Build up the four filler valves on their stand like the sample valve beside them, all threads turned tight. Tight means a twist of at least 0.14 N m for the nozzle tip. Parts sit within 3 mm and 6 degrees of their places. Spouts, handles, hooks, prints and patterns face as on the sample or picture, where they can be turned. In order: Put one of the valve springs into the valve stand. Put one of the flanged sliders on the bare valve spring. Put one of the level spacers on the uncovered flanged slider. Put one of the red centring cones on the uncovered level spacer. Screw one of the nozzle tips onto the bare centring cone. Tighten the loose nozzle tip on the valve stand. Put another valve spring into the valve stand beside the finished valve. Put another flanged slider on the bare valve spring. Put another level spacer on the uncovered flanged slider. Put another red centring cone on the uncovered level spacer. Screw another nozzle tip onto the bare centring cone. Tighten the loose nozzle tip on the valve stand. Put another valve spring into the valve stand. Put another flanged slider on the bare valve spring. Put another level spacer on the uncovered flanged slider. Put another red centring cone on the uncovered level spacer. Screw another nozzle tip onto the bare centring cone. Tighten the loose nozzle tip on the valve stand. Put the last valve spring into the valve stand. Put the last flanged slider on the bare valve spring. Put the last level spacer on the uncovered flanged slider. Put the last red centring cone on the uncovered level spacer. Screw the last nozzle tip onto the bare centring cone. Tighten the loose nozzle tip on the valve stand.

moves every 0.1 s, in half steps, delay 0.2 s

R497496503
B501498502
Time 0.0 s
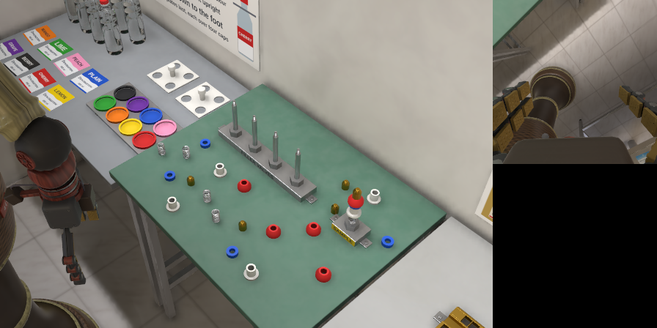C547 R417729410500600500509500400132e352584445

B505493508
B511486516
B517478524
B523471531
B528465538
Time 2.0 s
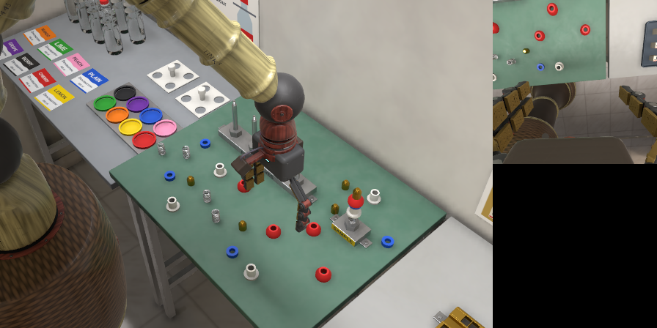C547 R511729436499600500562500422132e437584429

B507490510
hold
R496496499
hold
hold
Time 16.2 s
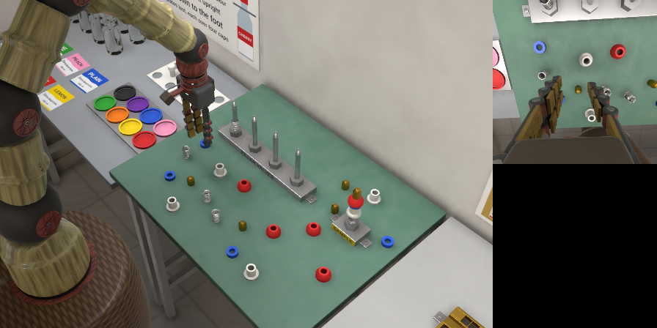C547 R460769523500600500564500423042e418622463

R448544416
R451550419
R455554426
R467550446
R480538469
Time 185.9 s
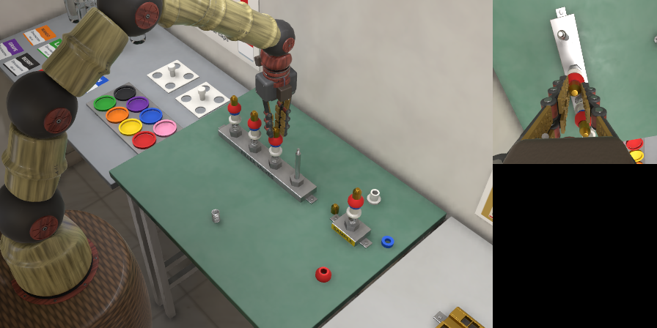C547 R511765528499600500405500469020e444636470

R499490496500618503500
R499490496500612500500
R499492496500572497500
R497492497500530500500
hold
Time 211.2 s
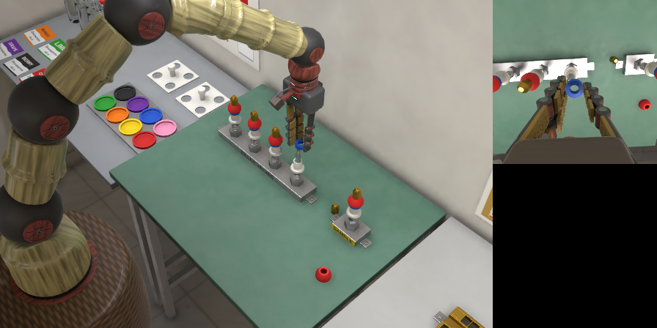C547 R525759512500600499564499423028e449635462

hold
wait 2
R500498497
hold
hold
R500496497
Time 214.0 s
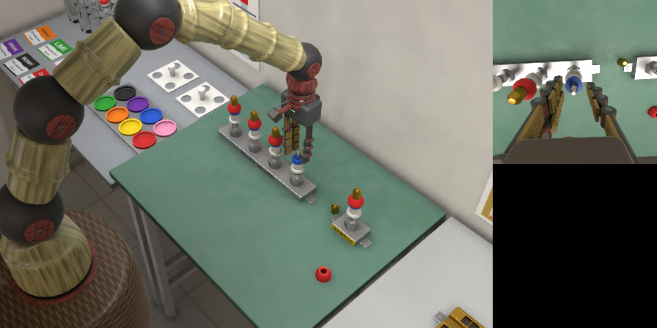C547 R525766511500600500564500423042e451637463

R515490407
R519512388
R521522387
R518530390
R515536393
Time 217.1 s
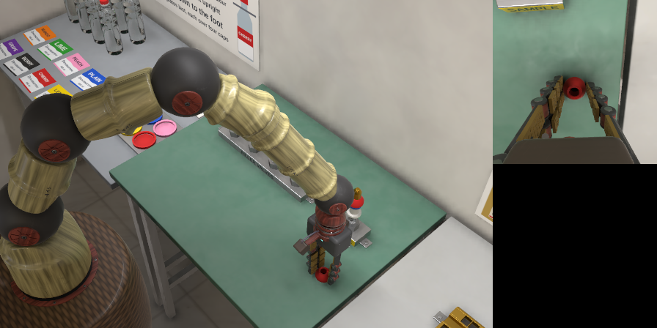C547 R537799442500600500564500423036e469649433

hold
hold
hold
hold
hold
hold
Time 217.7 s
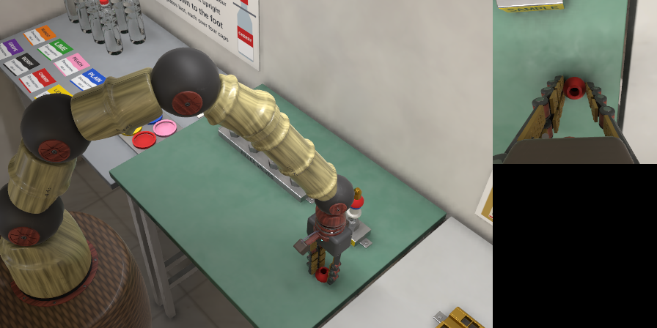C547 R537799442500600500564500423036e470649433

R496496501
hold
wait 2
R496476507
R494452517
R491426542
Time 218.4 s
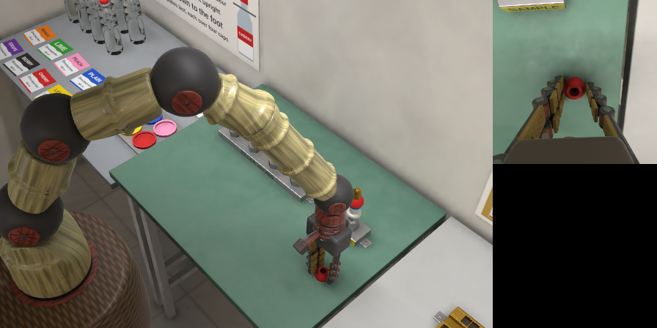C547 R536799442500600500564501423036e469649433

R484416566
R484416583
R482422590
R482430593
R482432596
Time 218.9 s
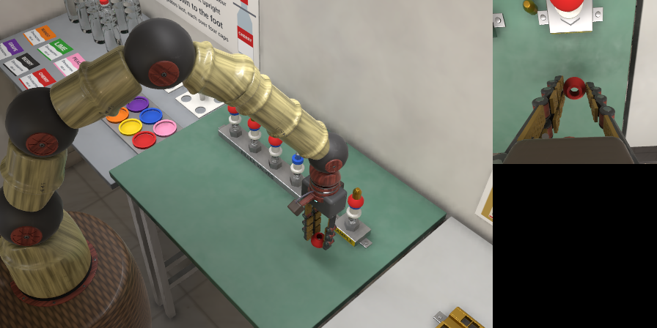C547 R533779460500600500564500423036e458638440

R479440599
R481442603
R479450607
R478458609
R478468612
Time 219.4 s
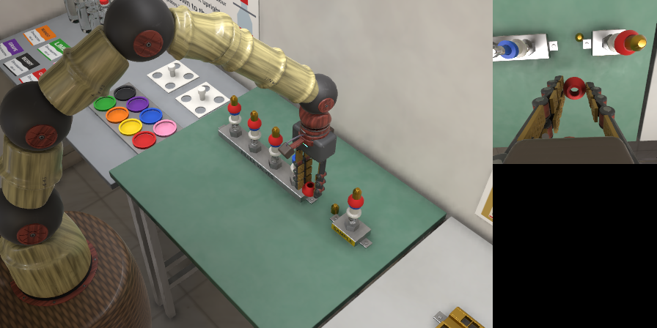C547 R529764486500600500564500423036e451633451

R479478607
R484488589
R487496561
R493498530
hold
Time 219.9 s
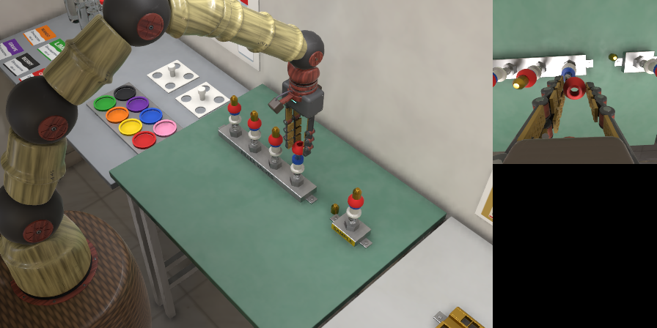C547 R525760511500600499564500423036e449635462

hold
hold
hold
hold
R500498497
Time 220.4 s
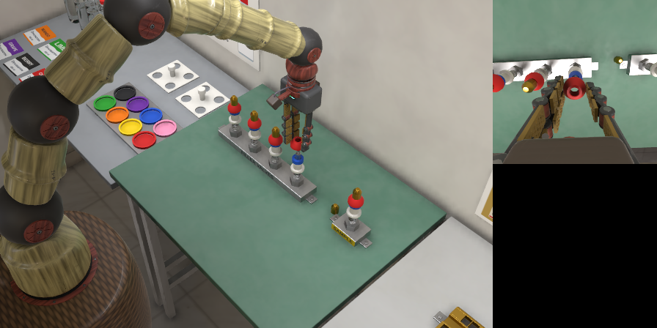C547 R525759512500600500564500423036e449635462

R501498496
hold
hold
hold
R499506499
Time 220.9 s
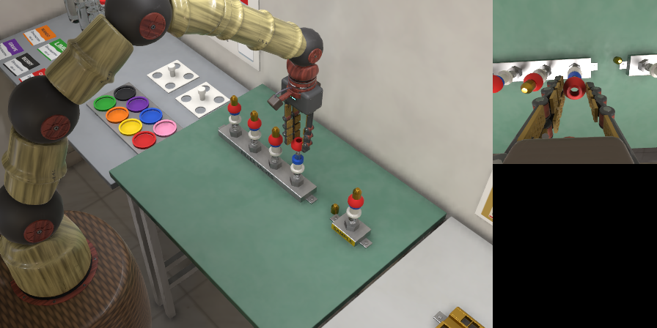C547 R525760512500600500564500423036e450635462

R499514499
R499522499
R499524499
R497528497
R497528497500500500511
R497524497
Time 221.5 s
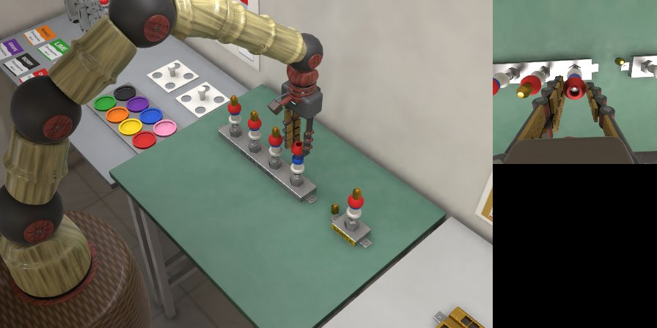C547 R525764512500600500564500423036e451637463

R499518499
R499508499
hold
hold
hold
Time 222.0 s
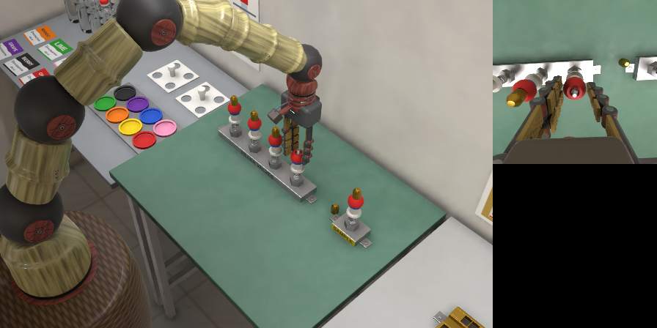C547 R525771512499600500564500423044e453640464

hold
hold
R499478499
R500456497501500499491
R500432497
R503426492499498499500
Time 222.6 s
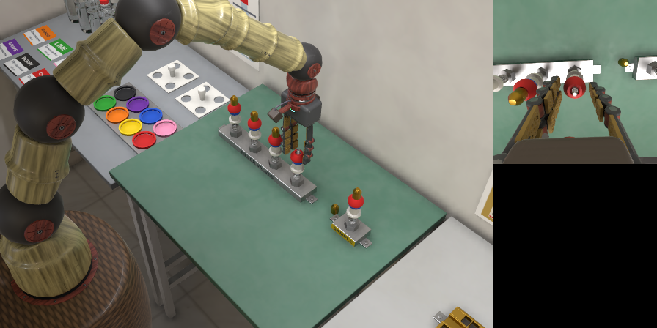C547 R525768512500600500564500423047e453639464

R523456478500488494500
R546500461500476489500
R558544448492452491500
R561564445480428497500
R557578450472412503500
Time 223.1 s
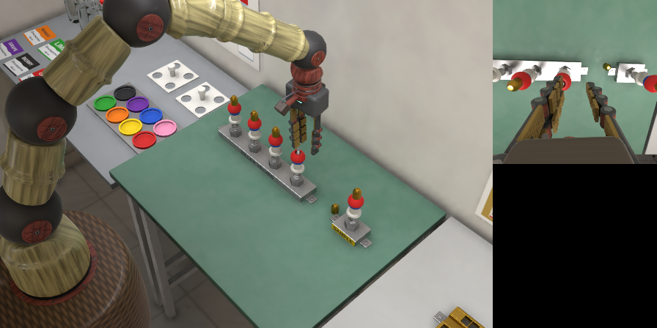C547 R533761505506600499577495437038e452636460

R553582454472404505500
R544586457473408510500
R537584461474418511500
R524570473480442508500
R511550486489468506500
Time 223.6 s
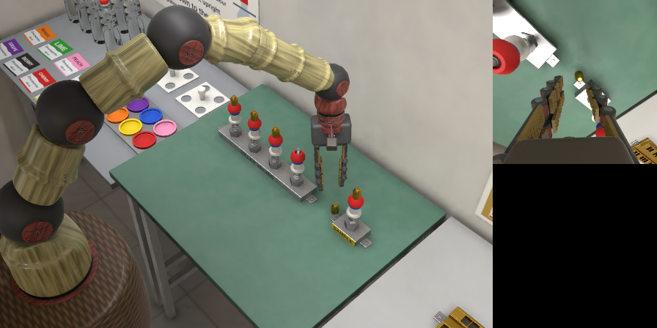C547 R546783494506598481599496512038e467653465

R501524496496488501500
Re517512511
hold
R499498499
R499502499
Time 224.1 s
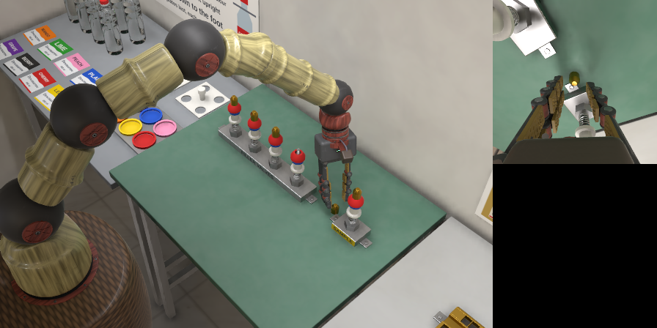C547 R548790492506597477597500526038e470658467

R499522499
R497540500500498500462
R496540499
R497522500
R499506499
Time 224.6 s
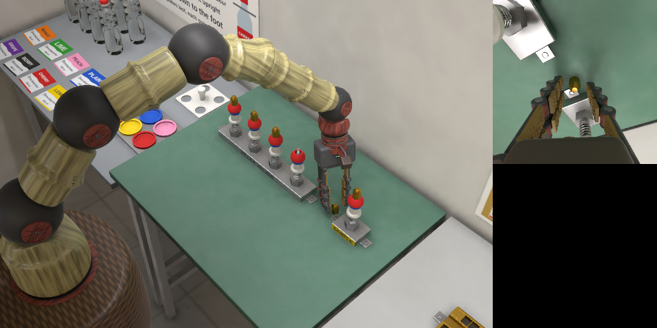C547 R548797492506597476596500527038e472662468

hold
hold
hold
hold
hold
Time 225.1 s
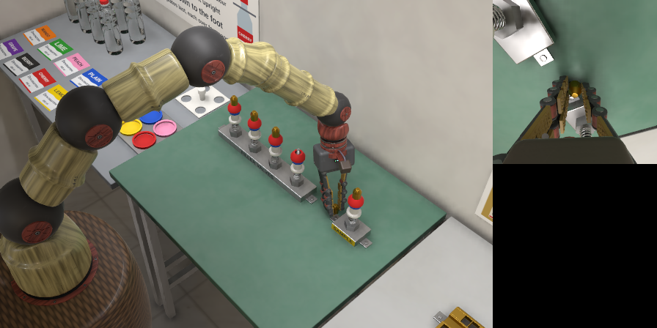C547 R548799492507597477596500527020e473663468

hold
R497496500
hold
hold
hold
R497478500503494500500
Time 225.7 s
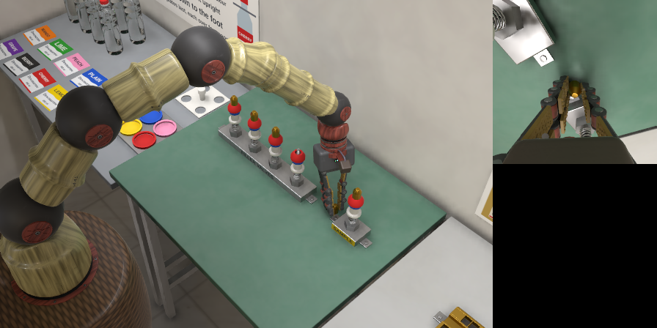C547 R548799492507597477596500527019e473663468

R497456500503482500500
R496426501506466500500
R490406504507450501500
R486394508508438500500
R482396513507430499500
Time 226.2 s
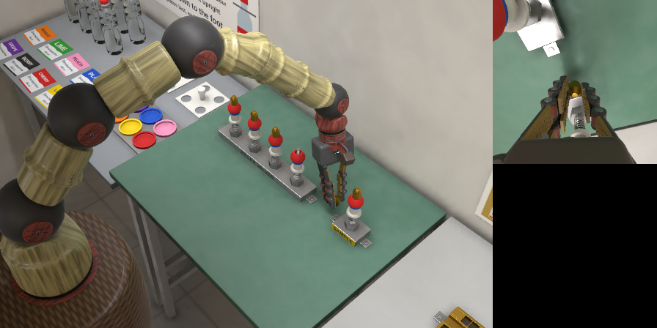C547 R547786493511598483588499548019e466652464

R473400521504422496500
R464406529501418496500
R452418539497416494500
R437434548497414494500
R427462555496414496500
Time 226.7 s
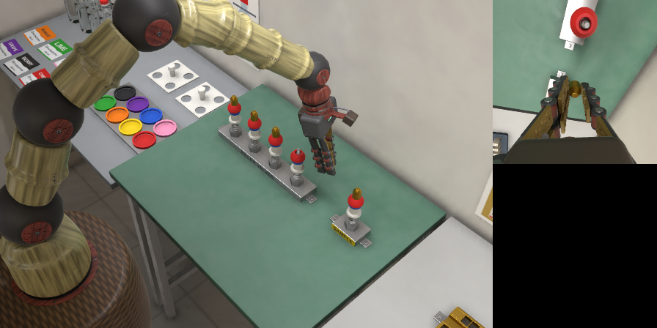C547 R540761499522598498536494593019e450633457

R426486556494418497500
R440506545493430499500
R462514529493444499500
R482512510497466500500
hold
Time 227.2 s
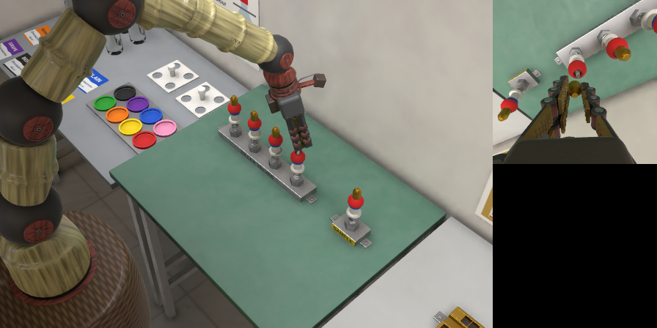C547 R524758512523597508470500595019e440627458

R499496496500498500500
hold
hold
R501506499
R501516499
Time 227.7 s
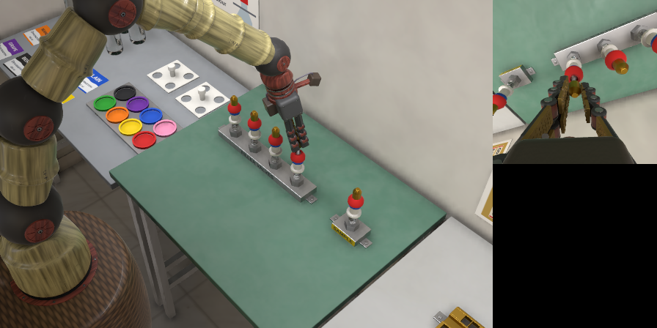C547 R523759512523597509464500593019e439627458

R501522499
R500520497
R499512499
R499504499
hold
